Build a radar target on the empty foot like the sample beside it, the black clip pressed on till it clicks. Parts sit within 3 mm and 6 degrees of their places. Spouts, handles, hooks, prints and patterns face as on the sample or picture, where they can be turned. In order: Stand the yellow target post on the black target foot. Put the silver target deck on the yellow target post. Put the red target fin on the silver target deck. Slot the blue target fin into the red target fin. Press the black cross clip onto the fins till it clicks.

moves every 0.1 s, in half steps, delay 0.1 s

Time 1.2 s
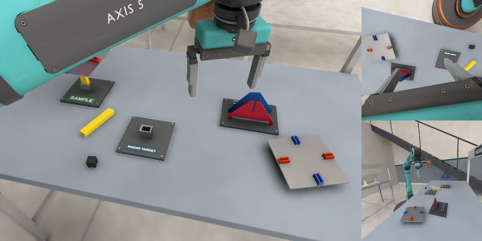C546 R520577342500600500402500479110

hold
hold
hold
hold
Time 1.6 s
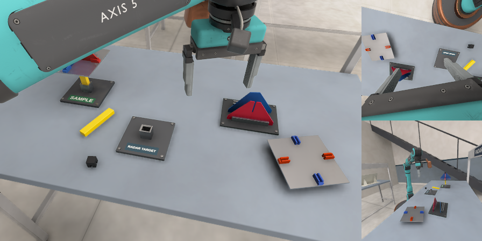C546 R521577342500600500402500479110

R496496498
hold
hold
R494500500500496500460
R490504501499490499460
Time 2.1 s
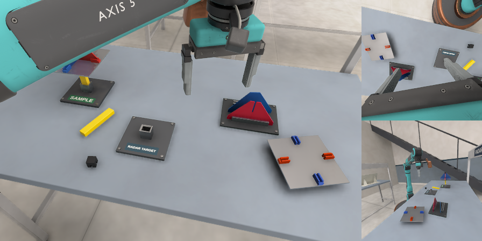C546 R520577342500600500402500479104

R479510503497480500460
R469516507496472498464
R461522511494464497500
R457526515493458495500
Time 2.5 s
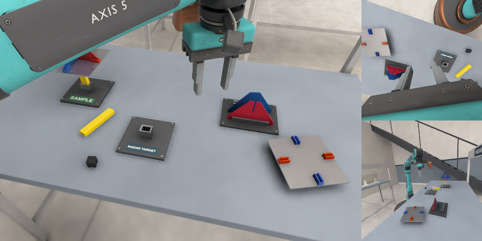C546 R516580343501600497406500465047

R455530516493454495500
R454528515494454497500
R453528513494454497500
R454526515494454497500
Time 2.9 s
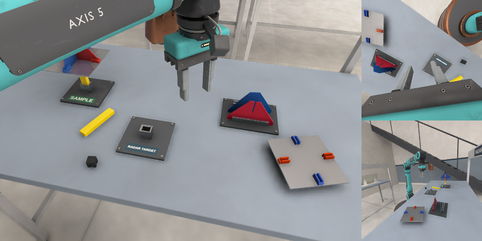C546 R509585346504600494419500441047

R454526515493452495500
R456526514495452494500
R454526515496454493500
R454526515496454493500
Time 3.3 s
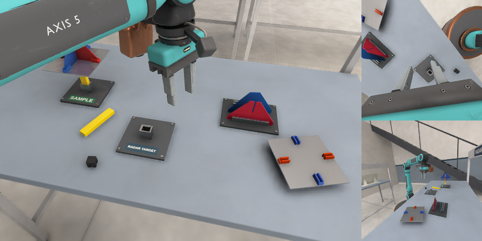C546 R501590349510599492439500421047

R454528515496454493500
R454526515496454493500
R454528515496454493500
R451530518499454493500
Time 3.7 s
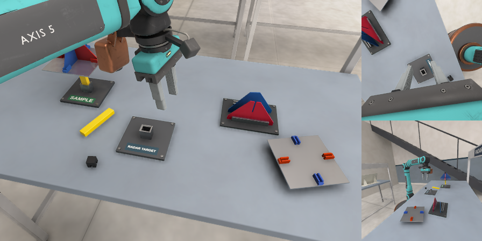C546 R494595352516598493463500407047

R448530517499454493500
R447532519499454493500
R445534520499454493500
R444534522500454492500
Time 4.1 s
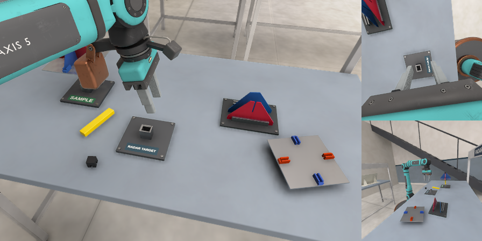C546 R485601356522598497489500401047

R440536523500454492500
R438538524500454492500
R435542527502454493500
R434544528503454492500
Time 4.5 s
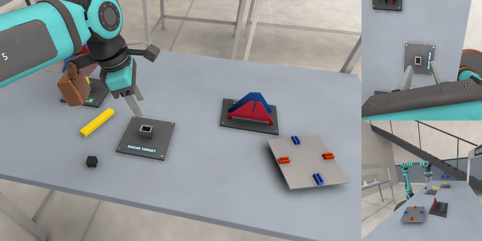C546 R475608360527596504516499401047

R429546529503452492500
R426548532503452492500
R425550533505454493500
R422552536505454493500
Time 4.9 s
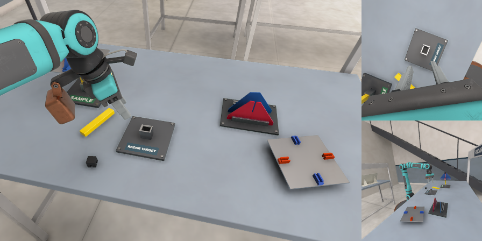C546 R463617366529595513543499410047

R421552535506454495500
R419554536506452495500
R422554536504452496500
R426552535504454496500
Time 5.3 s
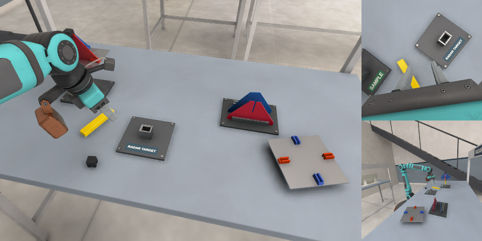C546 R450626373528593524566499425047

R438544530504456496500
R451534523506462497500
R470520514506470497500
R484510506504480499500
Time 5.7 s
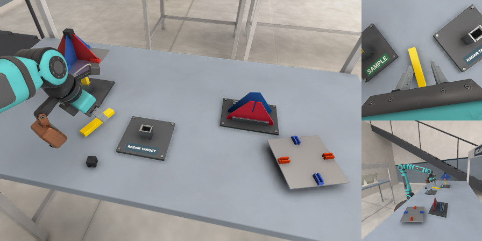C546 R440633378524592532582499442047

hold
R497500500
hold
hold
hold
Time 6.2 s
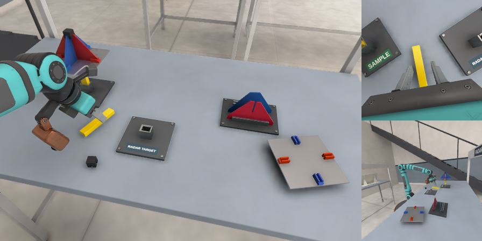C546 R440634378522591534584500446047

hold
R502496496
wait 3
R489496499
R479496503
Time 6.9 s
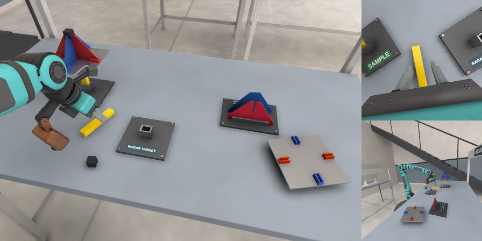C546 R440633378522591534584500446047

R471502504
R474508505
R484510504
R493504501
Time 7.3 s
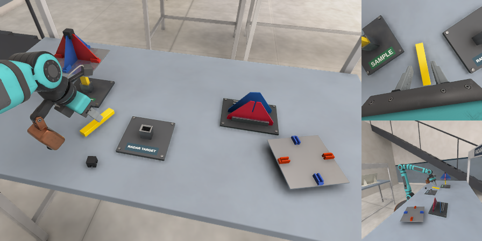C546 R436634379523591534584500446047

hold
hold
hold
R499502499
R499508499
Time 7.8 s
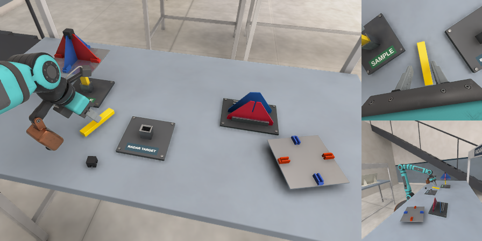C546 R435635379522591534584500446047

R499512499
R499512499
R500512497
R500512500500498500500
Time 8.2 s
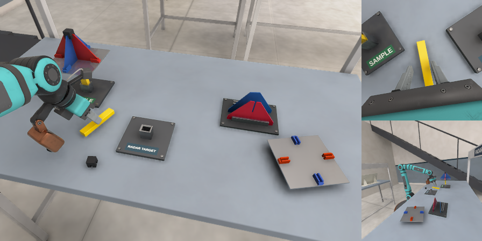C546 R435637379522591534584500446047

R500512500
R500512500
R499514499
R500512497
